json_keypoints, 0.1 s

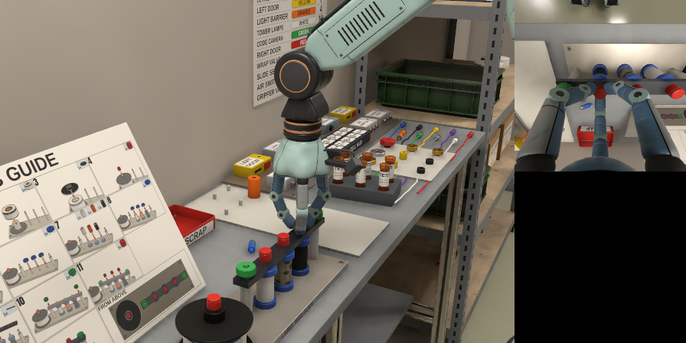R 368 34 105, 0 1 -100, 48 87 0, 13, tips 0 -15 146, 12 7 147, -12 7 146. Base. Camera -57 858 543, 49 -80 -35, -85 -52 0
{"arm": {"points": [367.7, 33.4, 224.8, 359.7, 19.8, 104.7, 375.6, 48.5, 104.9], "thumb": [0.0, -14.6, 146.5], "index": [12.5, 7.4, 147.1], "middle": [-12.3, 7.1, 146.4]}, "base": [0.0, 0.0, 0.000]}

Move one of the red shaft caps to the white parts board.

{"arm": {"points": [367.0, 32.7, 230.8, 362.1, 24.6, 110.8, 371.9, 42.2, 110.8], "thumb": [0.0, 1.6, 137.7], "index": [-7.6, -4.6, 134.1], "middle": [4.7, -3.0, 135.5]}}
